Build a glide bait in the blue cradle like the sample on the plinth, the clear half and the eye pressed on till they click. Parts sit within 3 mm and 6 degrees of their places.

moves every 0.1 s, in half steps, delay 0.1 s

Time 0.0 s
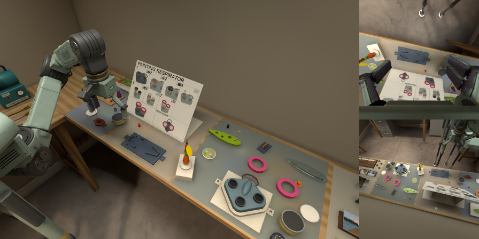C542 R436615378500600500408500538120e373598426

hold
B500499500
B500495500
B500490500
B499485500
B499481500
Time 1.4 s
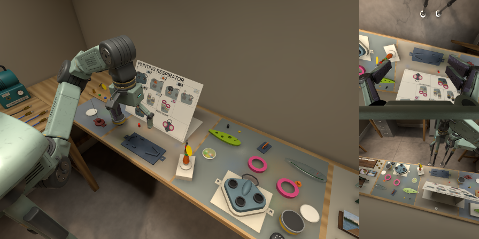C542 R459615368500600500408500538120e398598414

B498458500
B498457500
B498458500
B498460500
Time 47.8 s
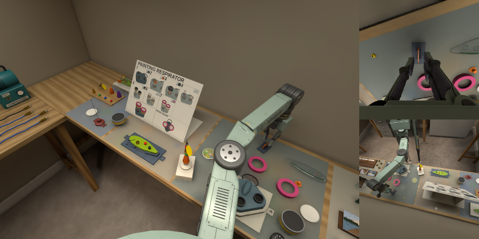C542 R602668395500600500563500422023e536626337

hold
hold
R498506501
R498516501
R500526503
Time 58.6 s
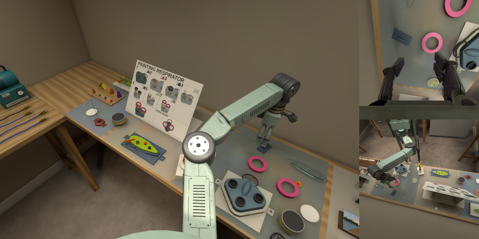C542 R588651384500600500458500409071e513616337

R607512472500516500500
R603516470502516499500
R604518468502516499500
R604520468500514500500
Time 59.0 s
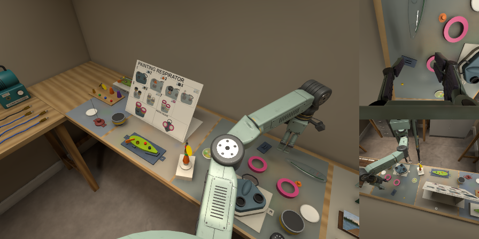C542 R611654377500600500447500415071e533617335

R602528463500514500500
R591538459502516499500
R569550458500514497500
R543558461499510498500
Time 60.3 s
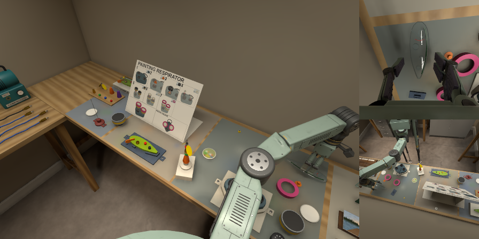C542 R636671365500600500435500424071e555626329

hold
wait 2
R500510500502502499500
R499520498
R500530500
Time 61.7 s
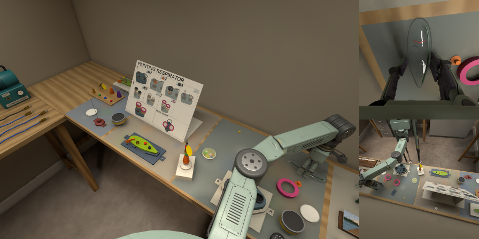C542 R636680365501600500434500424051e552630332

hold
hold
R502500499
hold
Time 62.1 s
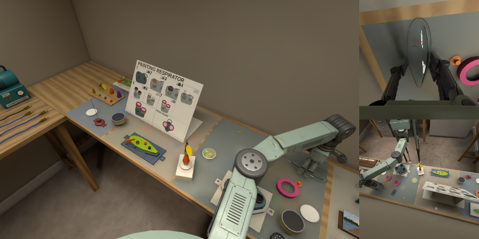C542 R636680365501600500434500424050e552630332

hold
hold
R500488500
R500472500500498500500
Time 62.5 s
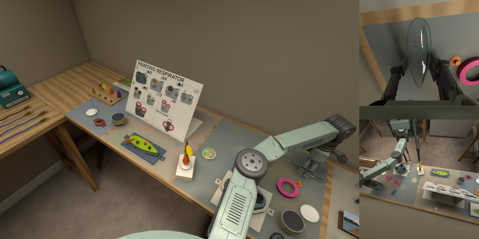C542 R636680365501600500434500424050e552630332

R497446497500484500500
R495424497500466500500
R483408496500450500500
R474406494500442500500
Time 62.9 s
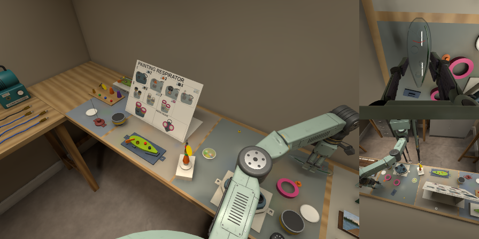C542 R635666364501600500449500414050e553625330

R461412488500442500500
R452414483498440501500
R442424481498440501500
R435430479498440501500
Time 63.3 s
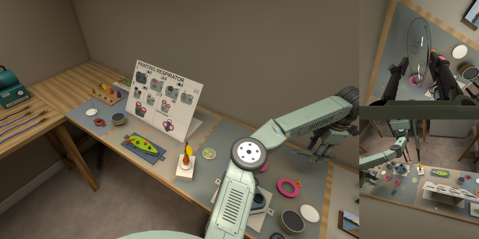C542 R626647361501600500492500400050e546614330

R427438478498440501500
R420442476498438501500e424470506
R417452473498440501500
R416458474498440501500
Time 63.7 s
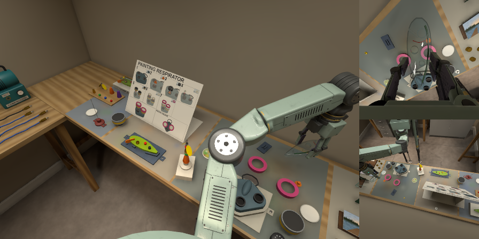C542 R609634356501600501537501407050e530606331

R411462473498438501500
R407466471498438501500
R406472469498438501500
R407476471497440500500
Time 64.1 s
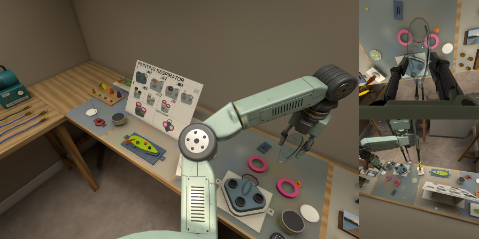C542 R590626350500600501575501433050e511599330

R405480471497438500500
R403486469498438501500e409490470
R405490471498440501500e414506476
R405494471498440501500e411502465
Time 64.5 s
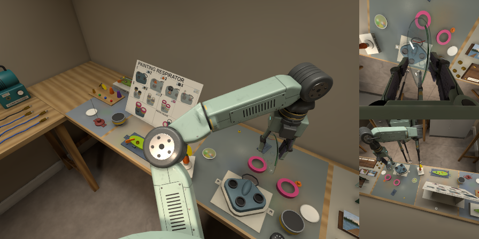C542 R569622343500600501597500474050e490595323

R405496471498440501500e412492451
R403500469498438501500
R409504472497442500500
R423506476497450500500e433512455
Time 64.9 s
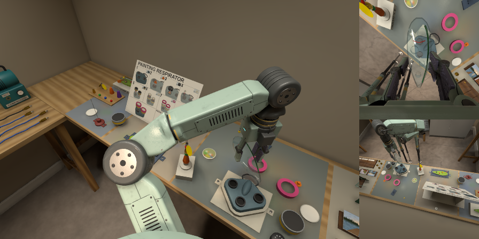C542 R548622337500600501598500520050e470594313

R440506482498462501500e452526480
R465506490500478500500e472520492
R486504496500490500500e488508495
hold
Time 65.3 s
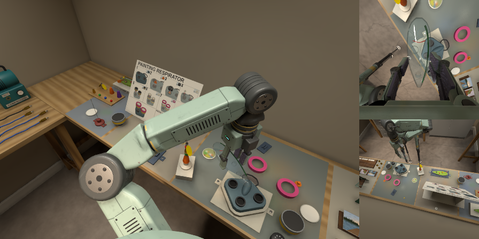C542 R537623334500600501590500543050e459597307

hold
hold
hold
Re502514514
Re504524523
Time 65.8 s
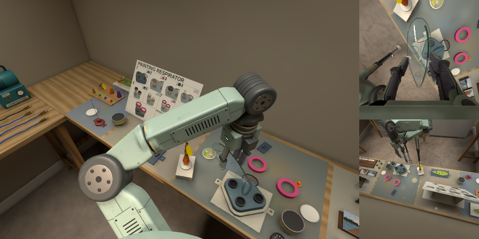C542 R537623334500600501590500543050e459598307

R498500501
hold
hold
hold
hold
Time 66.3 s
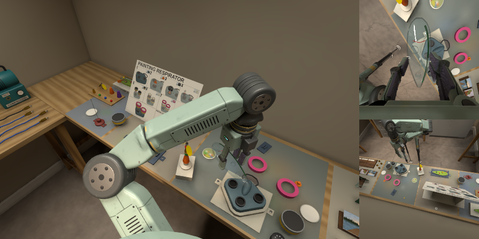C542 R537623334500600501590500543050e459601309

B501502500
B503506500
B505510500
B507515500
B509520500
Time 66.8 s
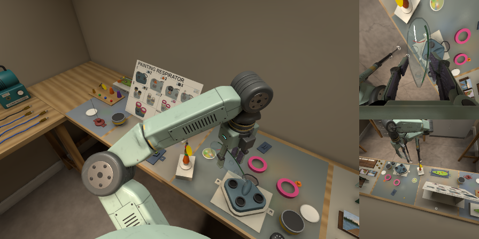C542 R536623335500600501590500543050e457601311

R500500500 B511524500
B513528500
B514531500
B516534500
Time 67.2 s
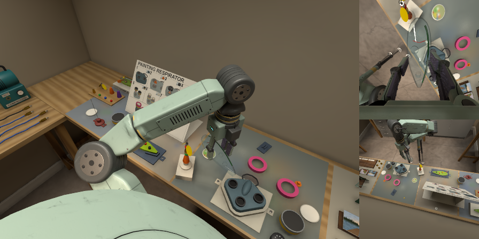C542 R529623342500600501590500543050e450601319

B517537500
B518539500
B520541500
B520542500
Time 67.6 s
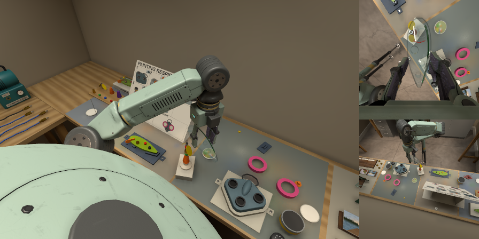C542 R516623356500600501590500543050e438601332

B520543500
B520543500
B520542500
B520542500
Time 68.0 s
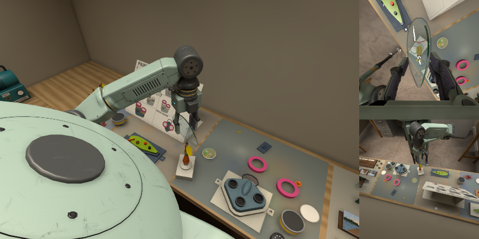C542 R502623372500600501590500543050e424601348

B519541500
B518539500
B517536500
B515533500
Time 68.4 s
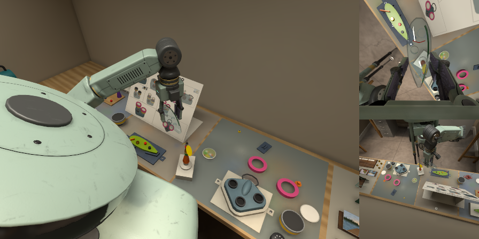C542 R488623387500600501590500543050e411601362

B514531500
B513526500
B511523500
B509519500
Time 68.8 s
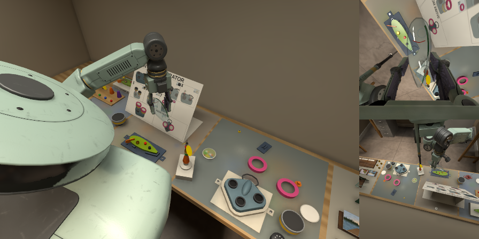C542 R479623396500600501590500543050e401601373

B507515500
B505510500
B502505500
hold
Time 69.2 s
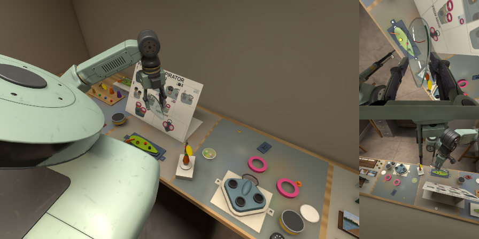C542 R473623403500600501590500543050e396601379

hold
hold
hold
hold
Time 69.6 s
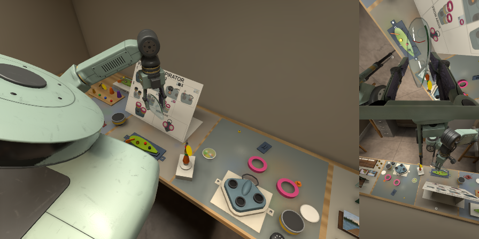C542 R473623403500600501590500543050e395601379

R489502496500492500500
R474506491500482500500
R452514483500468500500
R437526478500456500500e443522454
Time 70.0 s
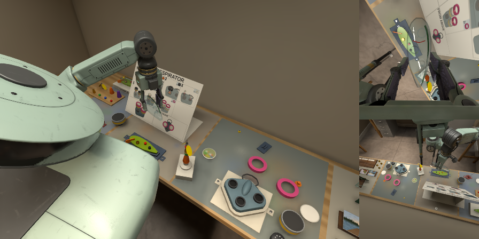C542 R469624402500600501585500552050e393601377

R434544475500446500500e439532449
R442564478498446501500
R467582486498466501500
R490596495500486500500
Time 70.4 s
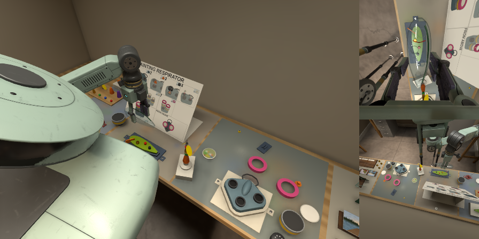C542 R456636397499600501560500580050e380606365

R500604500
R500602500e481552505
R500592500
R500584500
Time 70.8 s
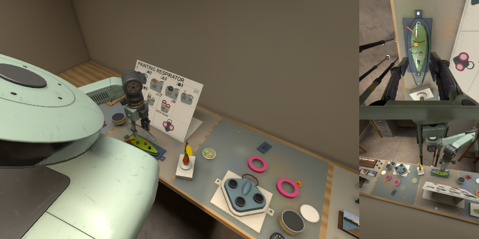C542 R456658397499600501558500582050e375616364

R500558500500500500500
R502536499
R500514500
R500504500
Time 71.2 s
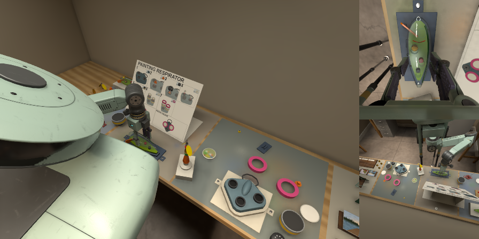C542 R456669397499600500558500582050e373622364

hold
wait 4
R499502498499500498500
R499504498
R499506498
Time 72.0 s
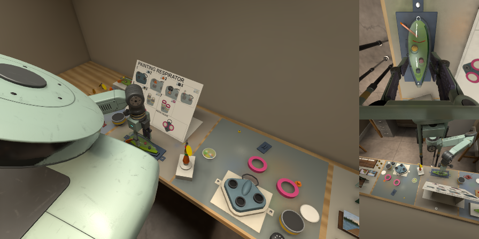C542 R456670397500600500558500582050e372622364

R500504500
hold
hold
R500504500
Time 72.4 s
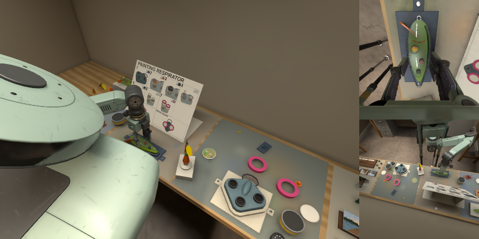C542 R456671397500600500558500582050e372623364

R500508500
R500508500
R500506500
hold
